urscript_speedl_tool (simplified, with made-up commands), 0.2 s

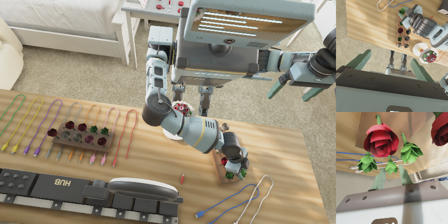R 388 784 165, 51 79 -35, 56 0 83, 37. L 427 436 338, 0 100 0, -100 0 4, 110. Base. Camera 880, 6 86 51, 100 -7 0

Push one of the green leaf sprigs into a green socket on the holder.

right: speedl(in_tool([-0.019, 0.000, -0.021, 0.00, 0.00, 0.00]), a=5)
right: rq_move(183)
left: speedl(in_tool([0.000, 0.000, 0.000, 0.00, 0.00, 0.00]), a=5)
left: rq_move(0)
set_base([0.000, 0.000, 0.00])
